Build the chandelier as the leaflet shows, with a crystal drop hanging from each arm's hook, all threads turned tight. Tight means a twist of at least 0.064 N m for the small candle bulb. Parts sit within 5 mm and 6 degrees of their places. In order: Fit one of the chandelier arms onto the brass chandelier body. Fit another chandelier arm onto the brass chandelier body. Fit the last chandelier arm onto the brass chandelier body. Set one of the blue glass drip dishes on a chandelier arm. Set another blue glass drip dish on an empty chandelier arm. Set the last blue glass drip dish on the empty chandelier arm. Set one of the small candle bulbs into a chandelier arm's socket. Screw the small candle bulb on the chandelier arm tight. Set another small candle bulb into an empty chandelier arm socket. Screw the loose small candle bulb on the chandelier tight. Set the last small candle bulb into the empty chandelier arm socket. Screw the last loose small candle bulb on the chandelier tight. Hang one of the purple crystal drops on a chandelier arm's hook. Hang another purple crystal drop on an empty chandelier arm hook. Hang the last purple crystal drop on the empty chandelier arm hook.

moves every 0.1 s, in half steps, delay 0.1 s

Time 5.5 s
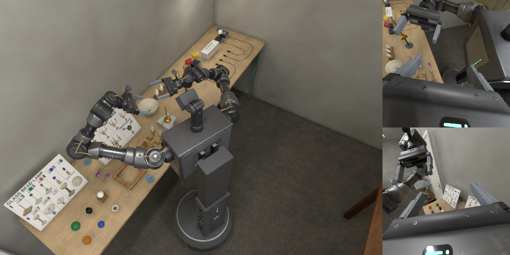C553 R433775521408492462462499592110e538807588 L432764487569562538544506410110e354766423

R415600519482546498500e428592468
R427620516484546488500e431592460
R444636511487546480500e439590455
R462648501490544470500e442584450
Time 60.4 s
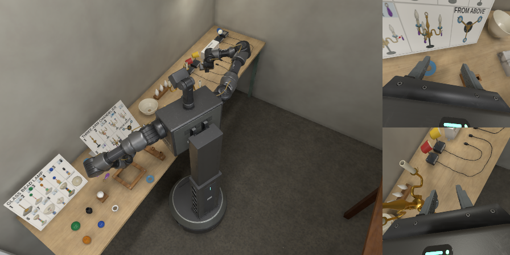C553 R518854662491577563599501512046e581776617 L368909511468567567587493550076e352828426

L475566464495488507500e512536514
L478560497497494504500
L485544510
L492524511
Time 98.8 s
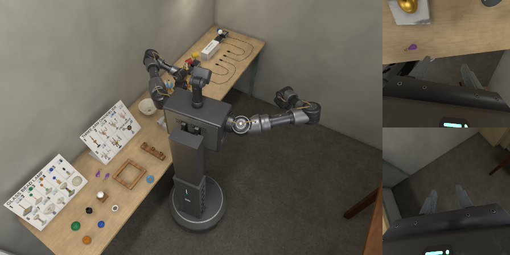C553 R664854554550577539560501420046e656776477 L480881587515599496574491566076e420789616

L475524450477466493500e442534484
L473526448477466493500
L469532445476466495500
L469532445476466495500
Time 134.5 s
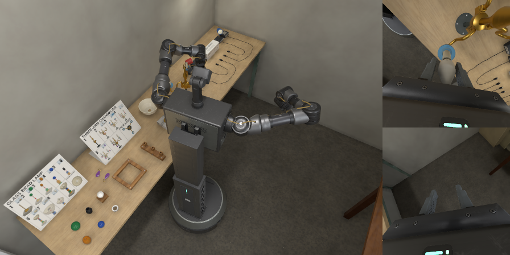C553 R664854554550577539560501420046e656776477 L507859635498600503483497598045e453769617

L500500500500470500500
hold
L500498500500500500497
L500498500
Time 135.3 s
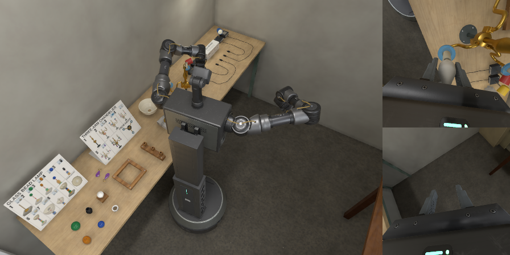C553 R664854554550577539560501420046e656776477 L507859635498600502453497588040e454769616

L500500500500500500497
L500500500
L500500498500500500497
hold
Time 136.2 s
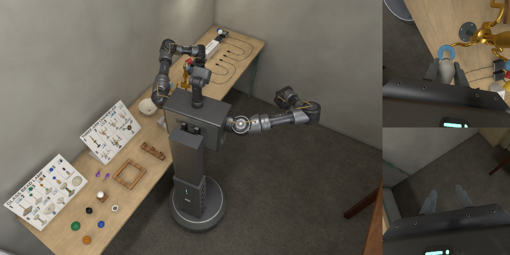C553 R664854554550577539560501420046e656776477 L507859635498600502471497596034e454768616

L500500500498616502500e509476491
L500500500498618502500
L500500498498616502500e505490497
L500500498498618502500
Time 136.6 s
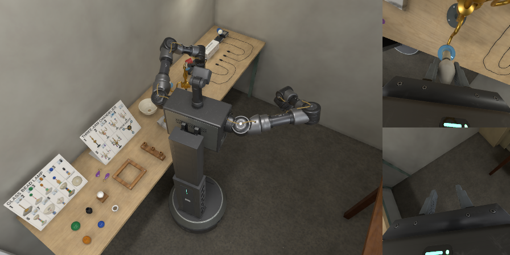C553 R664854554550577539560501420046e656776477 L507859635498600502548499587034e456763615

L500500500498616502500e500500500
L500500500500618502500
L502500500500616502500e498504502
L502500500498618502500
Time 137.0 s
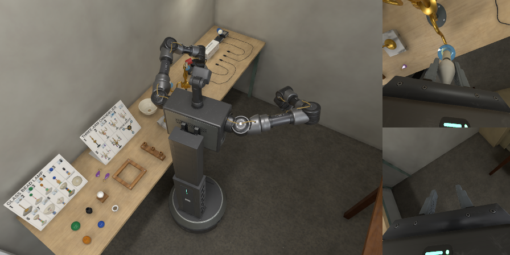C553 R664854554550577539560501420046e656776477 L507859635498600502597501525034e456763614

L502500500498618502500e498502502
L500500500498618502500e496504501
L500500498498616502500
L500500498498616502500e496504501
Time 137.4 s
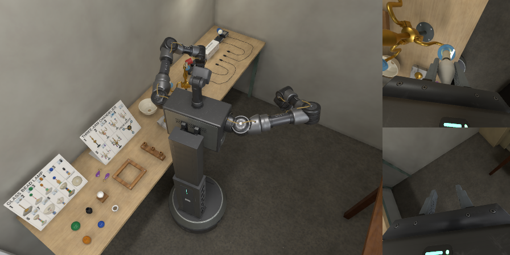C553 R664854554550577539560501420046e656776477 L507860635498600502584503447034e456763615

L502500498498618502500
L502500500498618502500e496504501
L500500498498618502500
L500500498496618501500e495506503
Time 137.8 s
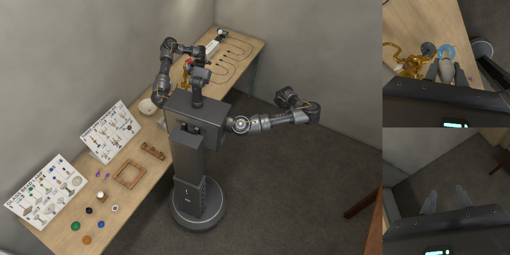C553 R664854554550577539560501420046e656776477 L507860635498600503519503402034e456763614

L500500498496616501500
L502500500498616502500e498504502
L500500498498618502500
L500500498497618504500
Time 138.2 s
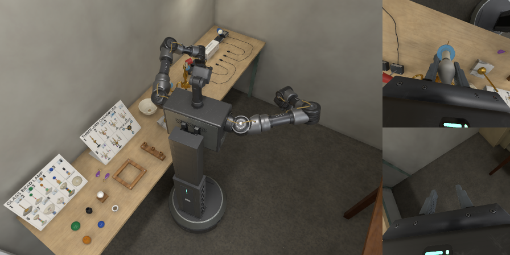C553 R664854554550577539560501420046e656776477 L507860635498600503442501418034e456763615

L500500498497610504511
L502500500498572502500
hold
L500500500500506500500
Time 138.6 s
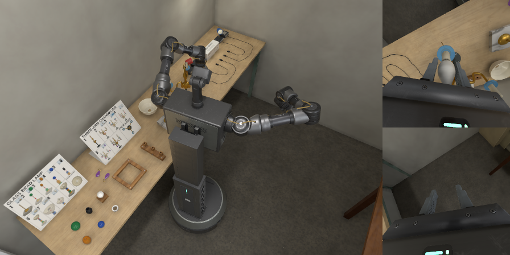C553 R664854554550577539560501420046e656776477 L507860635498600502405499468045e458760613

L498500500500494500500
L498500500502456498500
L498500500502414498500
L498500500502390498500
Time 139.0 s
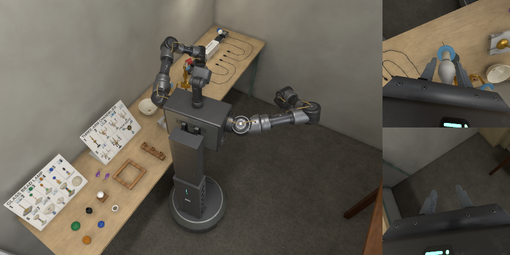C553 R664854554550577539560501420046e656776477 L507860635498600502413500451045e457761614

L500500500503384496500
L500500500503384496500
L500500500503386496500
L500500500502384498500
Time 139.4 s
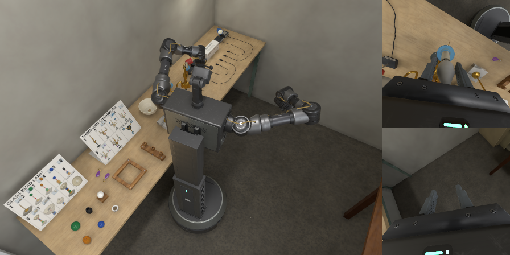C553 R664854554550577539560501420046e656776477 L507860635498600502474502403045e455766616

L500500500502386498500
L500500500502384498500e498506502
L500500500503386496500e498498500
L500500500503386496500
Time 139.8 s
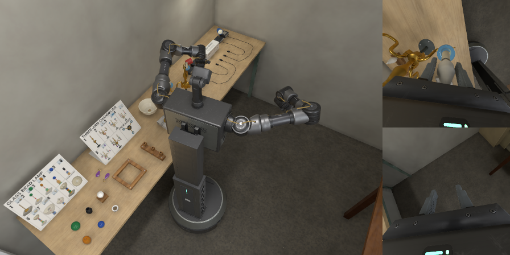C553 R664854554550577539560501420046e656776477 L507860635498600502551503414045e454770617

L498500500500384498500e500500500
L498500500500384498500
L500498500502386498500e502494498
L500500500502386498500e500494498
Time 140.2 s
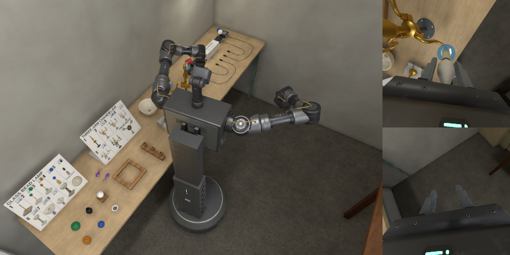C553 R664854554550577539560501420046e656776477 L507860635498600502599502487045e454770617

L502500498502386498500
L500500498502386498500e500500500
L498500500503384496500
L498498500503384496500e500492498
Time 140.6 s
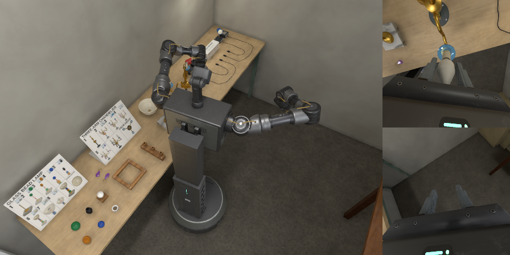C553 R664854554550577539560501420046e656776477 L507860635498600502584501554045e454770617

L498500500502386498500
L500500500502384498500e504496499
L500500500502384498500e500500500
L502498500503384496500e500500500
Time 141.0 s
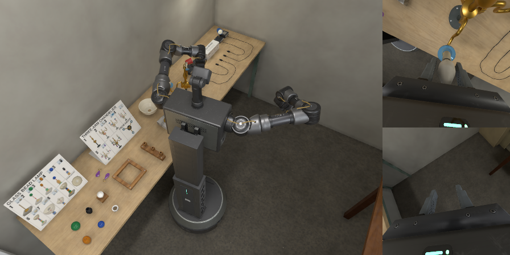C553 R664854554550577539560501420046e656776477 L507860635498600502520498598045e454770617

L500500500501386496500e500498500
L498500500501386496500
L498500500502384498500e500502500
L498502500502386498500e502498498
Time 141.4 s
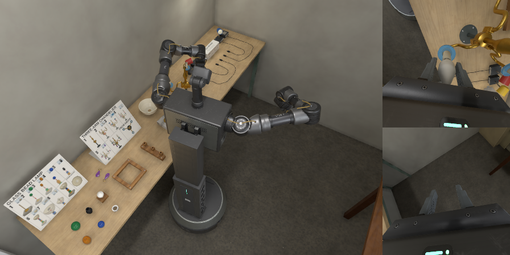C553 R664854554550577539560501420046e656776477 L507860635498600502444497583045e453770617

L500500498502392498500
L502498498500430498500
L500500500500470498500
L498500502500494500500
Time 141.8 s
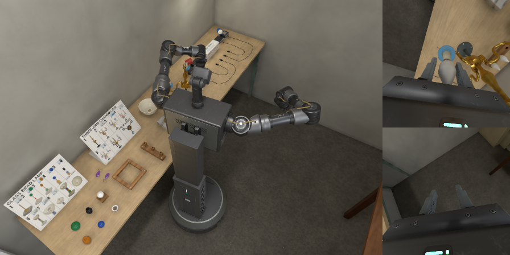C553 R664854554550577539560501420046e656776477 L507860635498600502407498536045e453771617

L498500500500500500497
hold
hold
hold
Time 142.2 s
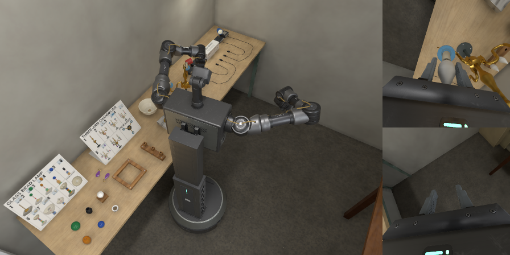C553 R664854554550577539560501420046e656776477 L507860635498600502406498535042e453771617

L500500500500500500497
hold
L498500500500500500497
hold
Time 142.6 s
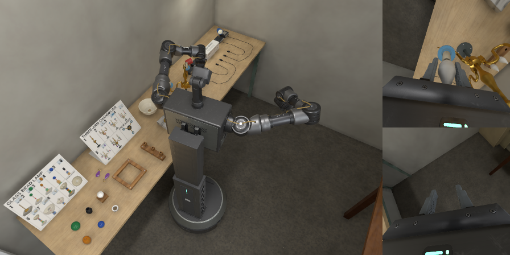C553 R664854554550577539560501420046e656776477 L507860635498600502406498535036e453771617

L500500500500500500497
hold
L500500500500500500497
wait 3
L500500500500542502500e505486497
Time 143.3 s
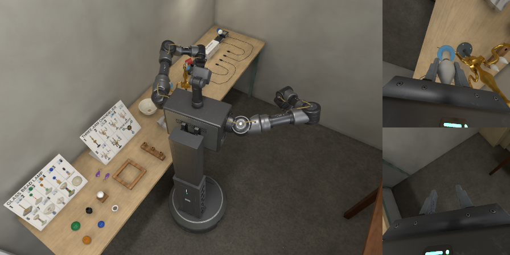C553 R664854554550577539560501420046e656776477 L507860635498600502406498535034e453771617

L500500500498582502500
L500500498498604502500
L502500498498606502500e507480493
L502500500498608502500
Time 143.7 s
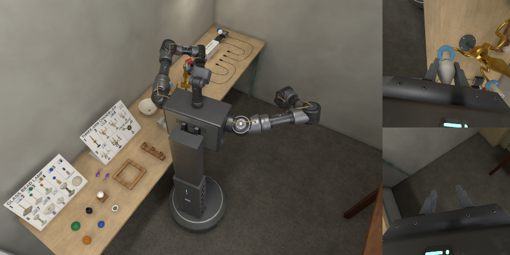C553 R664854554550577539560501420046e656776477 L507860635498600502438497578034e454767616

L502500500498606502500
L502500498498606502500e507480493
L500500498498606502500e505488497
L500500498498608502500
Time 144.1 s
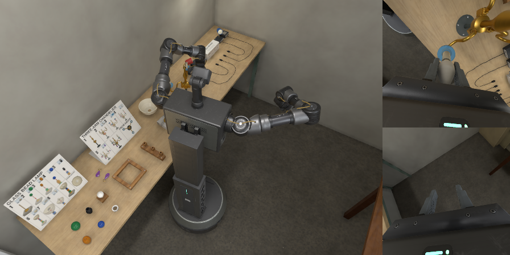C553 R664854554550577539560501420046e656776477 L507860635498600502497498600034e456764615

L502500498498608502500e500498500
L500500498498606502500e498504502
L502500498498606502500
L502500498498606502500e496504501
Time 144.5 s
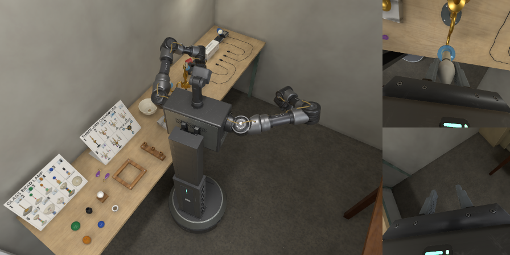C553 R664854554550577539560501420046e656776477 L507860635498600502566500575034e456763615

L502500498498606502500
L500500498498606502500e496504501
L500500500498606502500
L500500498498608500500e496498499
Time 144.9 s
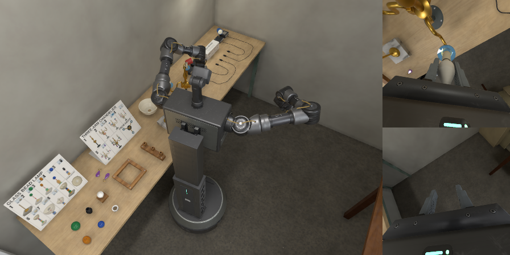C553 R664854554550577539560501420046e656776477 L507860635498600502600502502034e456763615

L502500500498608500500e494502501
L500500500498606500500
L500500500498600502511e495508503
L500500498500566502500
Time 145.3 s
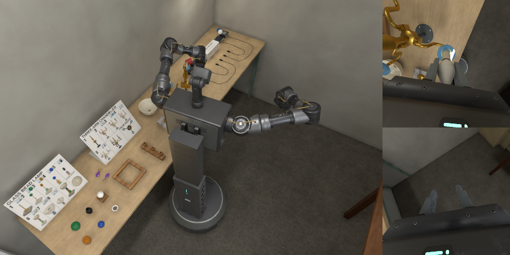C553 R664854554550577539560501420046e656776477 L507860635498600502575503434034e456763615

L502502498500528500500
L500500500
L498500500500492498500
L498498500500456498500
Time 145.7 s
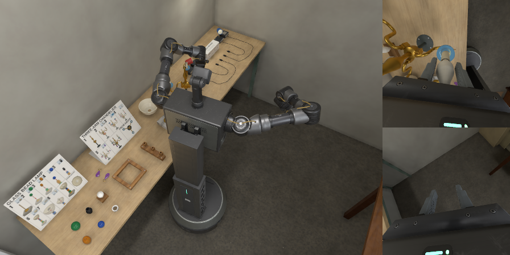C553 R664854554550577539560501420046e656776477 L507860635498600502560503420045e456764615

L500500500500420498500
L500500502502398498500
L500500500502392498500
L500500500502392498500
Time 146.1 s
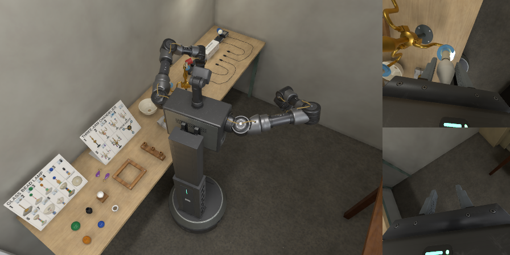C553 R664854554550577539560501420046e656776477 L507860635498600502593503463045e454768616

L500500500502398498500
L500500500500434498500
L500500498500472498500
hold
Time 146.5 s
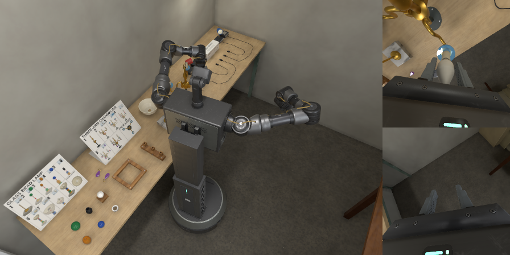C553 R664854554550577539560501420046e656776477 L507860635498600502598501518045e453771617

L500500500500500500497
hold
L500500500500502500497
hold
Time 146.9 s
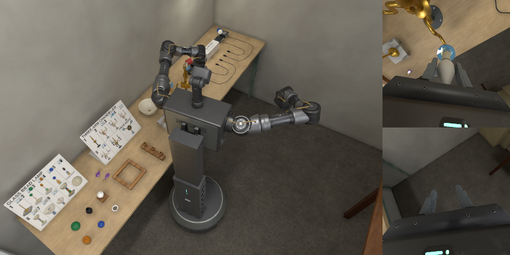C553 R664854554550577539560501420046e656776477 L507860635498600502598501520042e453771617

L498498500500500500497
hold
L500500500500500500497
hold
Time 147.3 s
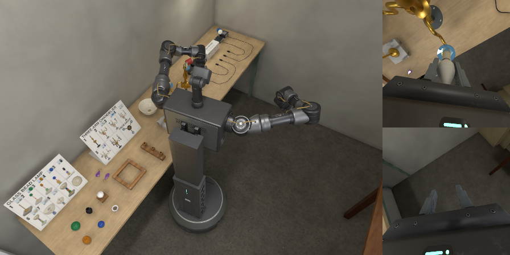C553 R664854554550577539560501420046e656776477 L507860635498600502598501520037e453771617

L500500500500500500497
hold
hold
hold
L500500500500528500500
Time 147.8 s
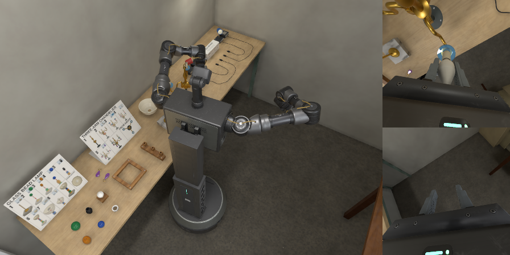C553 R664854554550577539560501420046e656776477 L507860635498600502598501520034e453771617

L500500500500556502500e507484495
L500500498500570502500
L500500498498572502500
L500500500498570502500
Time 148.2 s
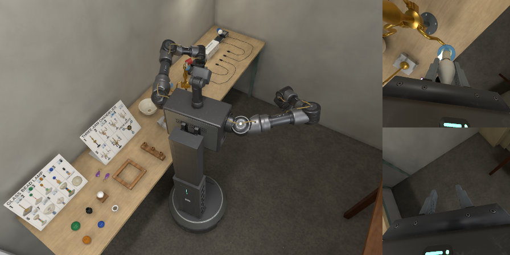C553 R664854554550577539560501420046e656776477 L507860635498600502599502484034e454769616

L502500500498566500500
L500500498500564500500
L500500498500562500500
L500500500498554500500
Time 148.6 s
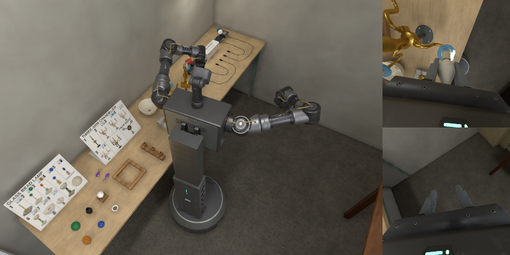C553 R664854554550577539560501420046e656776477 L507860635498600503581503441034e455767616

L502500500498544500500
L502500500500538500500
L502500500500534500500e506488497
L500500500500522500500
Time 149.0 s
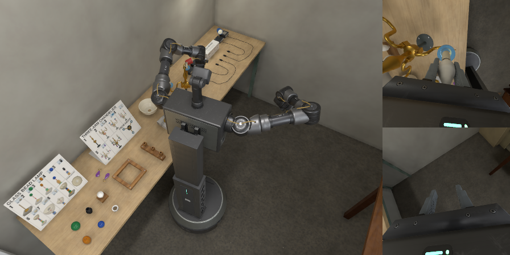C553 R664854554550577539560501420046e656776477 L507860635498600502557503418034e455765615

hold
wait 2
L500500500500500500521
hold
hold
